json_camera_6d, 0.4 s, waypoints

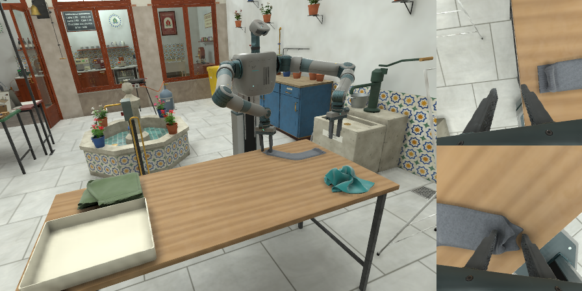R 327 31 1717, 13 93 34, -81 -10 58, 51. L 759 -63 1660, 7 92 38, -93 20 -31, 50. Base. Camera 728, -7 -92 -39
{"right": {"position": [0.327, 0.031, 1.717], "rotation": [-0.572, 0.354, -0.740, -0.810, -0.101, 0.578], "gripper": 0.051}, "left": {"position": [0.759, -0.063, 1.660], "rotation": [0.365, 0.332, -0.870, -0.928, 0.201, -0.313], "gripper": 0.050}, "base": [0.000, 0.000, 0.000]}

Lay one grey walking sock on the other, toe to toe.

{"right": {"position": [0.334, 0.034, 1.714], "rotation": [-0.572, 0.359, -0.738, -0.809, -0.093, 0.581], "gripper": 0.042}, "left": {"position": [0.759, -0.063, 1.660], "rotation": [0.365, 0.332, -0.870, -0.928, 0.201, -0.313], "gripper": 0.050}, "base": [0.000, 0.000, 0.000]}
